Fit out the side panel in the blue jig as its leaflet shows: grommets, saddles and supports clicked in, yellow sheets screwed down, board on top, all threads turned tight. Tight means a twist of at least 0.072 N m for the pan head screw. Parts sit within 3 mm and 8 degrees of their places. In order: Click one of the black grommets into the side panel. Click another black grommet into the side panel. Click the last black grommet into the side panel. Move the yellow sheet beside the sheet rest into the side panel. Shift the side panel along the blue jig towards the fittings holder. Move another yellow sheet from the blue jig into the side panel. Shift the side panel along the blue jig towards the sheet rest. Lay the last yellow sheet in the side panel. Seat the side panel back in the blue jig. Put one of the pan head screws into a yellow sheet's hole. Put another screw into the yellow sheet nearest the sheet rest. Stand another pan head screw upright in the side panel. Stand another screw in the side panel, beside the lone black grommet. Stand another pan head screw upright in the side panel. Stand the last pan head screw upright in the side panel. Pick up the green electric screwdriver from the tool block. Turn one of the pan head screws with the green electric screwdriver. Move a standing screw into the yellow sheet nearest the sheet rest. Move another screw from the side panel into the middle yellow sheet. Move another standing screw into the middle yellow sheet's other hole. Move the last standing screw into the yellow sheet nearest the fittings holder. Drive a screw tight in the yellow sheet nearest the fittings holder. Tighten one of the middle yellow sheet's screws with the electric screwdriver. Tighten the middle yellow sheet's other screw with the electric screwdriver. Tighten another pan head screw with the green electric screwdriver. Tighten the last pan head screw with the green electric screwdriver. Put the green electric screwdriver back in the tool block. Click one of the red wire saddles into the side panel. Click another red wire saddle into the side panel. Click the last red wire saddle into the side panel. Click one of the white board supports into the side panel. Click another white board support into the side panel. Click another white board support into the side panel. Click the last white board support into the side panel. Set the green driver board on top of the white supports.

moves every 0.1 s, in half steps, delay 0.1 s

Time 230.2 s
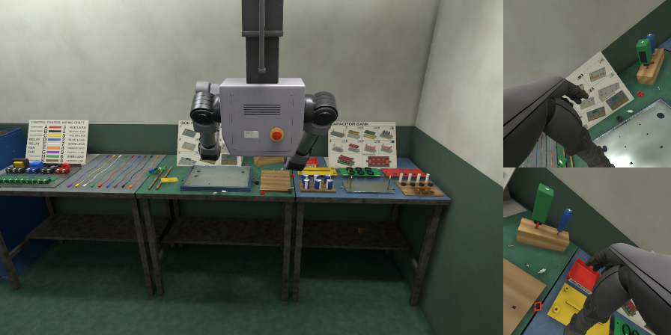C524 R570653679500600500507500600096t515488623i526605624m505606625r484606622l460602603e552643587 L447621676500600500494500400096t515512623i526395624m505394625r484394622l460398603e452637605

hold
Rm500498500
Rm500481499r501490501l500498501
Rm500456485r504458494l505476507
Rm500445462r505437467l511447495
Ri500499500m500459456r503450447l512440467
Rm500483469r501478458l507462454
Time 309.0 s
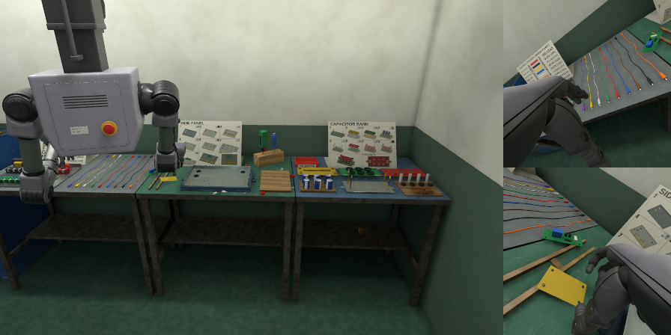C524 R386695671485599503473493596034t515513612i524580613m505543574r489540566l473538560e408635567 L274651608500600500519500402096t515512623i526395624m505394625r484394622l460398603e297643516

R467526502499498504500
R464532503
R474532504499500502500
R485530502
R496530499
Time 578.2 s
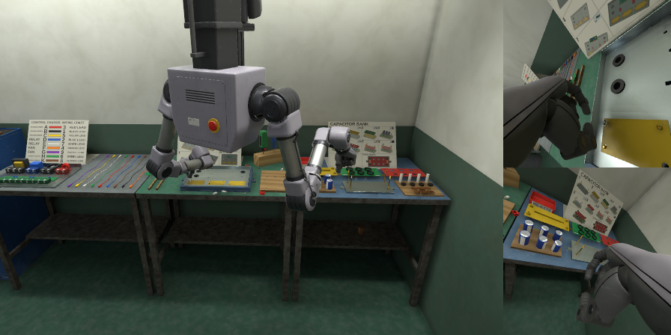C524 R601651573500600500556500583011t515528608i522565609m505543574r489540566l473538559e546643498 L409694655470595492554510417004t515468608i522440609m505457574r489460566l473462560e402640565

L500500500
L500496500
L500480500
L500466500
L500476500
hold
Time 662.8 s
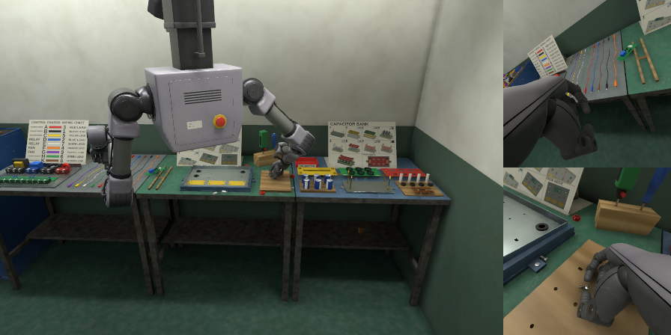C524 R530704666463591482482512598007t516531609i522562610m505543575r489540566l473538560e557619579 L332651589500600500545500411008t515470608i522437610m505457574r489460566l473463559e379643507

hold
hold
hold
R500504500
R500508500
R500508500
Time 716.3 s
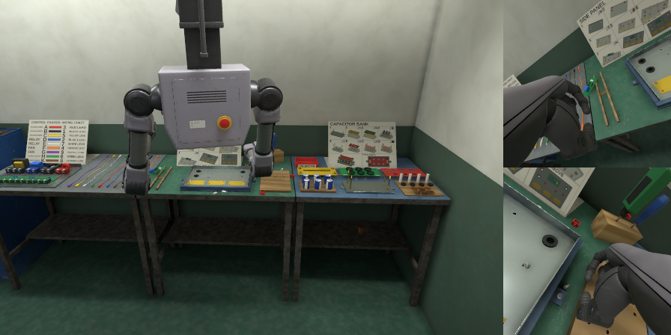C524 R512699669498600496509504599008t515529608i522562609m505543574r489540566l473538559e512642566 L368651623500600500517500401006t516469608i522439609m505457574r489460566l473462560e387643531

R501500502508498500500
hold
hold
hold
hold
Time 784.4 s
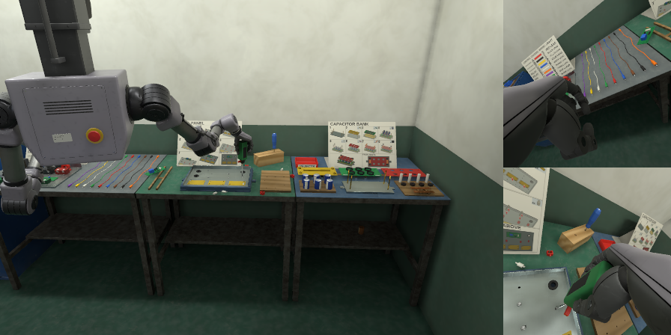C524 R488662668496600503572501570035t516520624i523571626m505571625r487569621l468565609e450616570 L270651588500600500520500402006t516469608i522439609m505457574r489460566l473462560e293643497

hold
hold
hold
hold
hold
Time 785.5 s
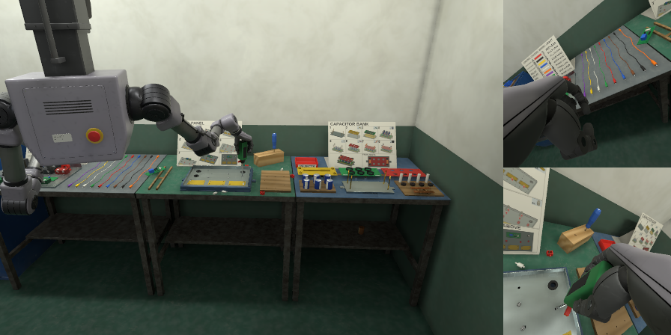C524 R488661668496600503572501570035t516520624i523571626m505571625r487569621l468565609e450616570 L270651588500600500520500402006t516469608i522439609m505457574r489460566l473462560e293643497

R500494500
R500494500
hold
R502494501
R502494501
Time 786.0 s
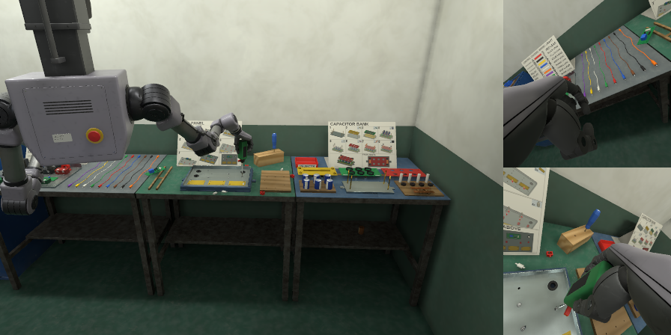C524 R488660668496600503572501569035t516520624i523571626m505571625r487569621l468565609e451616570 L270651588500600500520500402006t516469608i522439609m505457574r489460566l473462560e293643497

R499492502
R499492502
R500494500
R502494501
R502494501
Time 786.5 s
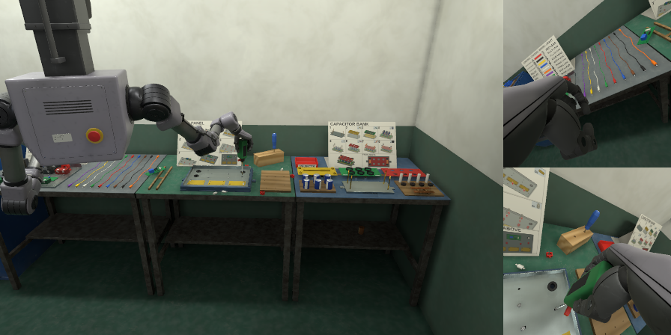C524 R488659668496600503572501570035t516520624i523571626m505571625r487569621l468565609e451616570 L270651588500600500520500402006t516469608i522439609m505457574r489460566l473462560e293643497

hold
R500494500
R500494500
R499494502
R501494502
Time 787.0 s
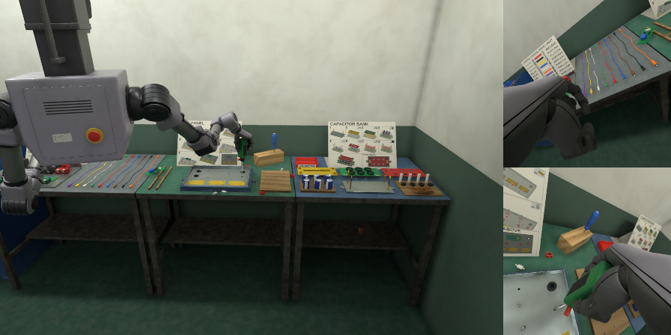C524 R488658668496600503572501569035t516520624i523571626m505571625r487569621l468565609e451616570 L270651588500600500520500402006t516469608i522439609m505457574r489460566l473462560e293643497

R502492501
hold
R500494500
R499494502
R499494502
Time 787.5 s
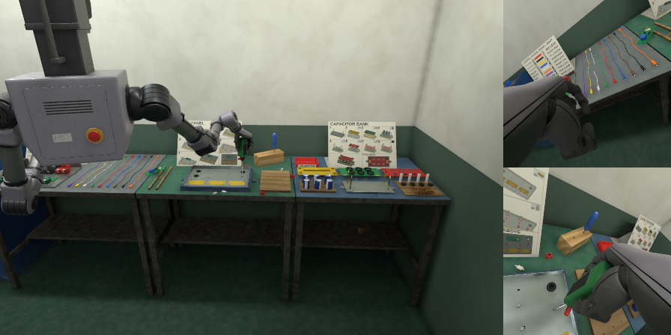C524 R488657668496600503572501570035t516520624i523571626m505571625r487569621l468565609e451615570 L270651588500600500520500402006t516469608i522439609m505457574r489460566l473462560e293643497

R500494500
hold
hold
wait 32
R500496500
R500492500
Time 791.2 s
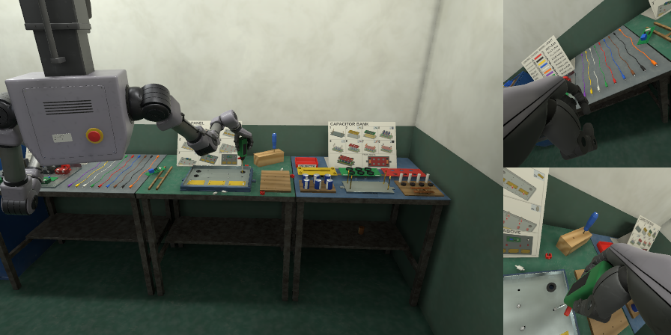C524 R488657668496600503572501570035t516520624i523571626m505571625r487569621l468565609e451615570 L270651588500600500520500402006t516469608i522439609m505457574r489460566l473462560e293643497

R502490501
R501490502
R499490502
R499490502
R500490500
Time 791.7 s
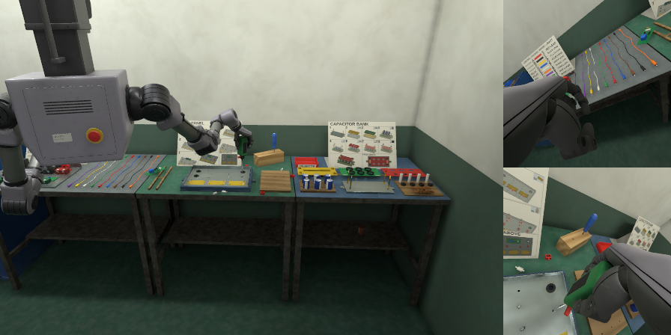C524 R488655668496600503572501570035t516520624i523571626m505571625r487569621l468565609e452615570 L270651588500600500520500402006t516469608i522439609m505457574r489460566l473462560e293643497

R500488500
R500490500
R502490501
R501490502
R499490502
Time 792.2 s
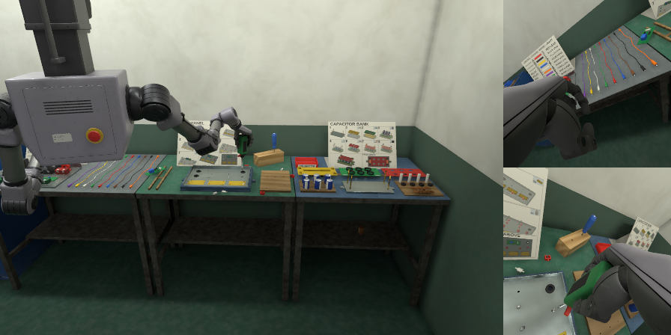C524 R488652668496600503572501569035t516520624i523571626m505571625r487569621l468565609e452615570 L270651588500600500520500402006t516469608i522439609m505457574r489460566l473462560e293643497

R500492500
hold
hold
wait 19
R499500502
R499502502
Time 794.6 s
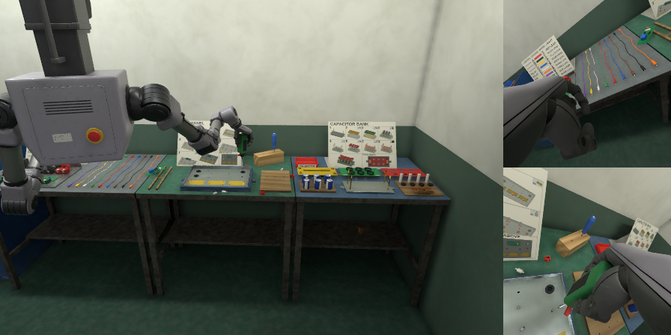C524 R488652668496600503572501570035t516520624i523571626m505571625r487569621l468565609e452615570 L270651588500600500520500402006t516469608i522439609m505457574r489460566l473462560e293643497

R500504500
R502504501
R502506501
R499504502
R499504502
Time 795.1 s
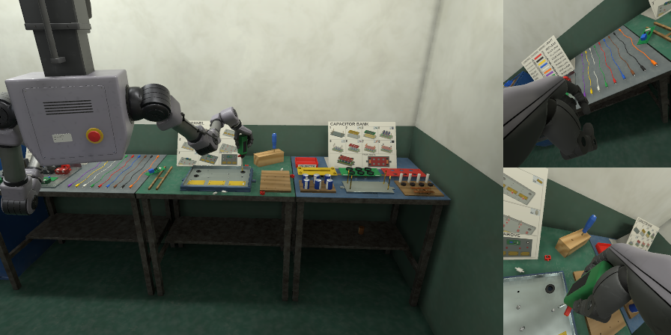C524 R488653668496600503572501570035t516520624i523571626m505571625r487569621l468565609e452615570 L270651588500600500520500402006t516469608i522439609m505457574r489460566l473462560e293643497

R500504500
R502504501
R502504501
R499504502
R499506502
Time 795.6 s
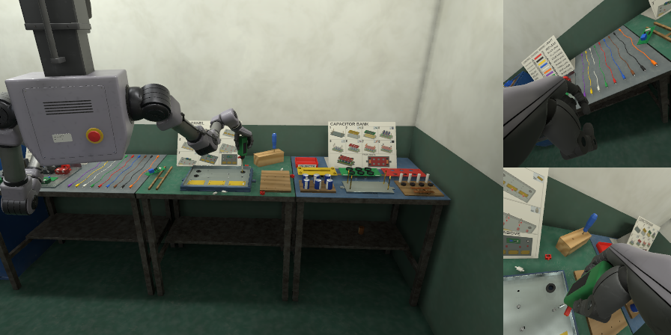C524 R488655668496600503572501570035t516520624i523571626m505571625r487569621l468565609e452615570 L270651588500600500520500402006t516469608i522439609m505457574r489460566l473462560e293643497

R500506500
R502504501
R502504501
R500504500
R500504500
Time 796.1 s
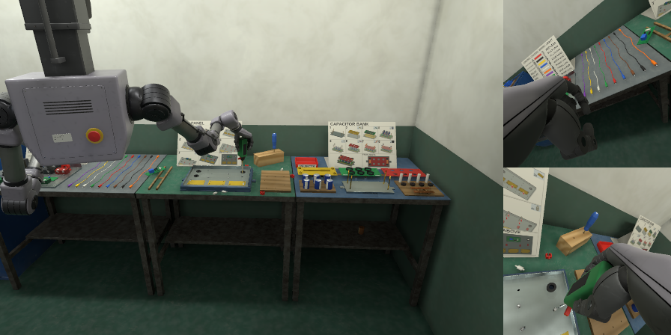C524 R488657668496600503572501570035t516520624i523571626m505571625r487569621l468565609e451615570 L270651588500600500520500402006t516469608i522439609m505457574r489460566l473462560e293643497

R501504502
R501504502
R500504500
R500506500
R500506500
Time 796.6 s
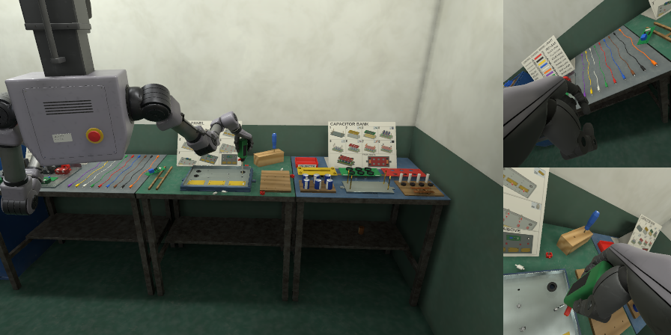C524 R488659668496600503572501570035t516520624i523571626m505571625r487569621l468565609e451616570 L270651588500600500520500402006t516469608i522439609m505457574r489460566l473462560e293643497

R501504502
R501504502
R500502500
R500500500
hold
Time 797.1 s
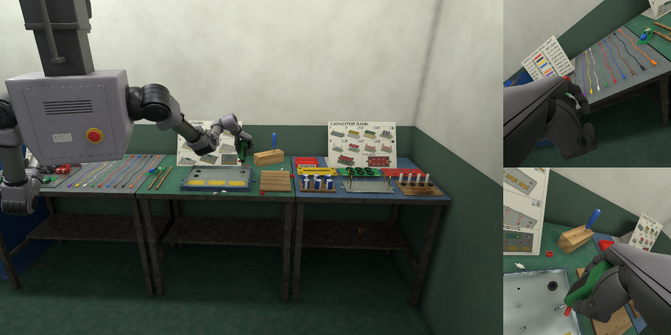C524 R488661668496600503572501570035t516520624i523571626m505571625r487569621l468565609e450616571 L270651588500600500520500402006t516469608i522439609m505457574r489460566l473462560e293643497

hold
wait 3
R500500500
R500502500
R500502500
R499502502
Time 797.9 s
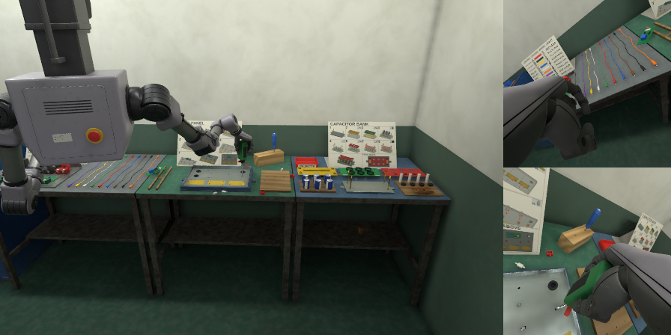C524 R488662668496600503572501570035t516520624i523571626m505571625r487569621l468565609e450616570 L270651588500600500520500402006t516469608i522439609m505457574r489460566l473462560e293643497

R501502502
hold
hold
R500498500
hold
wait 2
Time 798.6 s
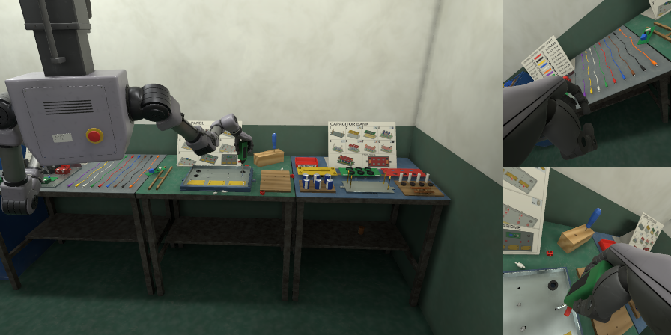C524 R488662668496600502572501569035t516520624i523571626m505571625r487569621l468565609e450615571 L270651588500600500520500402006t516469608i522439609m505457574r489460566l473462560e293643497

hold
hold
R500496500
hold
R501494502
R501494502
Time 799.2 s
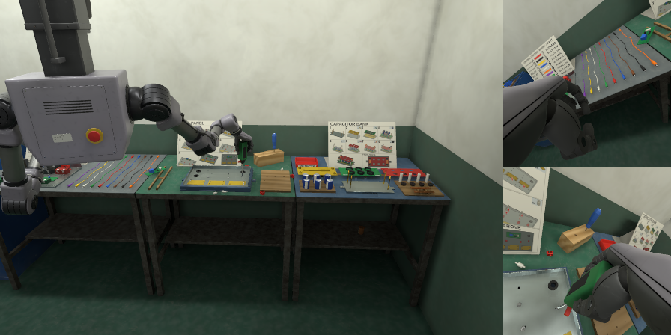C524 R488662668496600502572501569035t516520624i523571626m505571625r487569621l468565609e450616571 L270651588500600500520500402006t516469608i522439609m505457574r489460566l473462560e293643497

R500494500
hold
hold
R500498500
hold
hold
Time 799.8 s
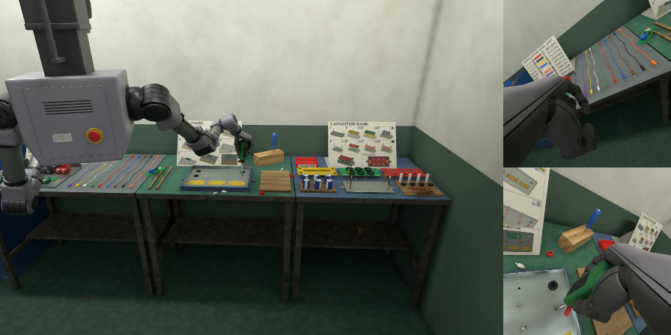C524 R487661668496600503572501569035t516520624i523571626m505571625r487569621l468565609e450616570 L270651588500600500520500402006t516469608i522439609m505457574r489460566l473462560e293643497

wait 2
R500500500
R500502500
R499502502
R499502502
R500502500
R500502500
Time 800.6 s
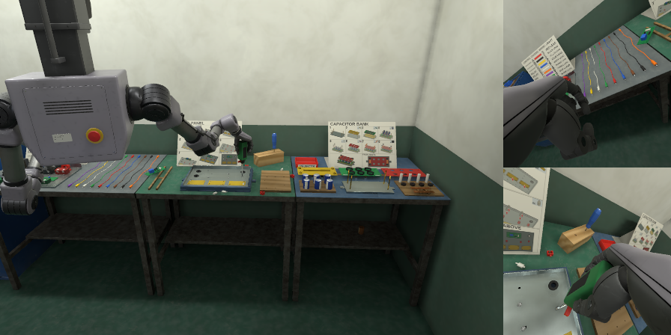C524 R487662668496600503572501570035t516520624i523571626m505571625r487569621l468565609e450616571 L270651588500600500520500402006t516469608i522439609m505457574r489460566l473462560e293643497

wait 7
R500500500
hold
hold
R500498500
R500496500
hold
R502494501
hold
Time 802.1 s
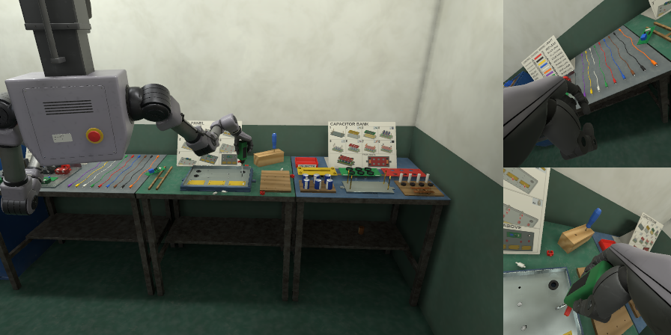C524 R487662668496600502572501569035t516520624i523571626m505571625r487569621l468565609e450616571 L270651588500600500520500402006t516469608i522439609m505457574r489460566l473462560e293643497

R501496502
hold
hold
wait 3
R501498502
R501500502
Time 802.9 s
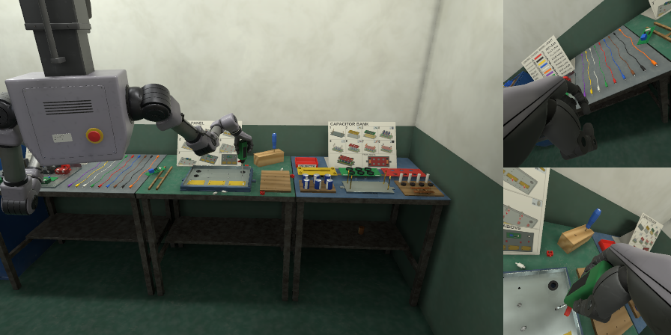C524 R488661668496600503572501569035t516520624i523571626m505571625r487569621l468565609e450616571 L270651588500600500520500402006t516469608i522439609m505457574r489460566l473462560e293643497

hold
R499502502
hold
hold
R500500500
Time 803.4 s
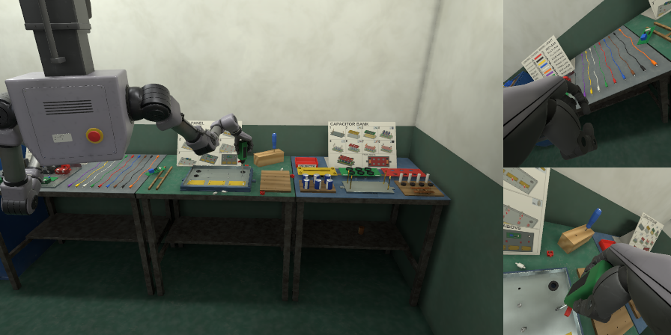C524 R488662669496600502572501570035t516520624i523571626m505571625r487569621l468565609e450615571 L271651588500600500520500402006t516469608i522439609m505457574r489460566l473462560e293643497

hold
R500502500
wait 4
R500500500
hold
hold
hold
R500498500
R500496500
hold
R502494501
hold
R503496503
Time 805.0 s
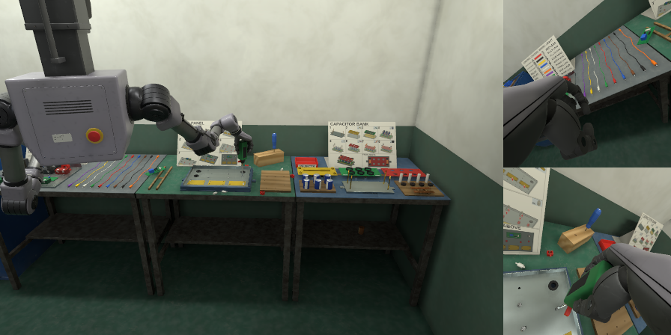C524 R488661668496600502572501569035t516520624i523571626m505571625r487569621l468565609e450615571 L270651588500600500520500402006t516469608i522439609m505457574r489460566l473462560e293643497

hold
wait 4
R502498501
R502500501
R502502501
hold
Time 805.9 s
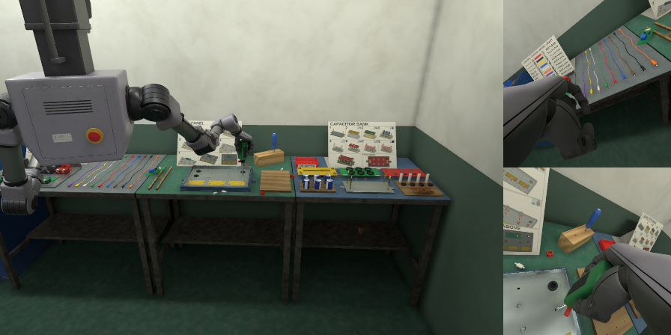C524 R488662668496600502572501570035t516520624i523571626m505571626r487569621l468565609e450615571 L270651588500600500520500402006t516469608i522439609m505457574r489460566l473462560e293643497

R500502500
hold
hold
hold
hold
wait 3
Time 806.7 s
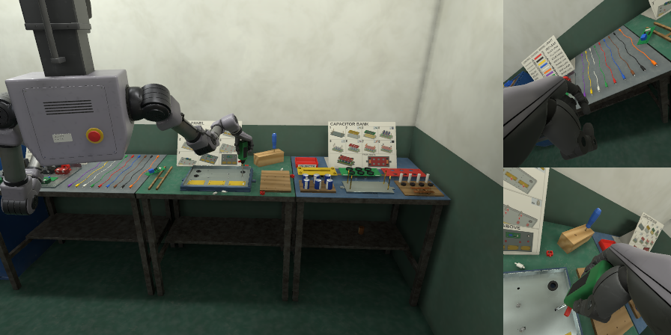C524 R488662668496600502572502570035t516520624i523571626m505571625r487569621l468565609e450615571 L271651588500600500520500402006t516469608i522439609m505457574r489460566l473462560e293643497

hold
hold
R500500500
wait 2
R500498500
R500496500
R500494500
hold
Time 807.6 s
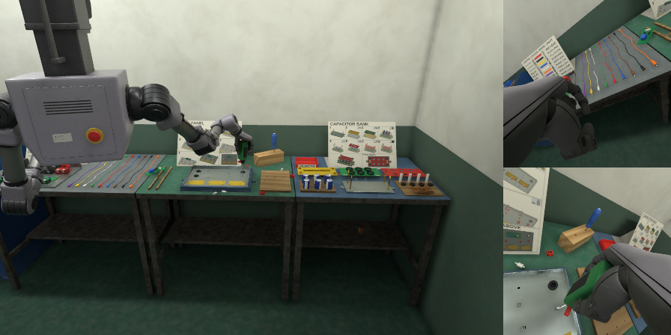C524 R488662668496600502572502570035t516520624i523571626m505571625r487569621l468565609e450615571 L270651588500600500520500402006t516469608i522439609m505457574r489460566l473462560e293643497

hold
R503496503
hold
hold
hold
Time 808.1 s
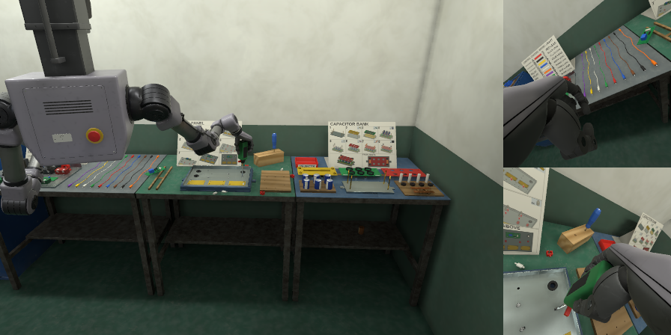C524 R488661668496600502572502570035t516520624i523571626m505571626r487569621l468565609e450615571 L270651588500600500520500402006t516469608i522439609m505457574r489460566l473462560e293643497

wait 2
R502498501
R502500501
hold
R502502501
hold
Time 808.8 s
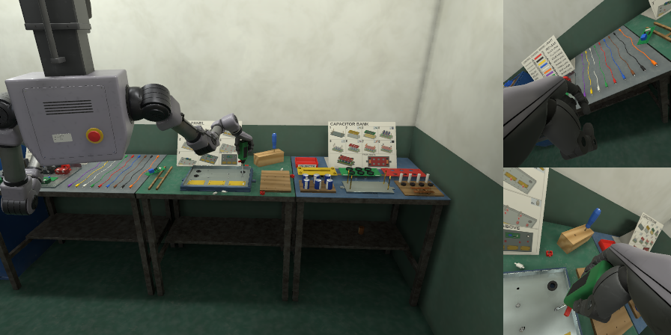C524 R488661668496600502572501570035t516520624i523571626m505571626r487569621l468565609e450615571 L270651588500600500520500402006t516469608i522439609m505457574r489460566l473462560e293643497

R500500500
hold
R500502500
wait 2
R498502499
hold
R500500500
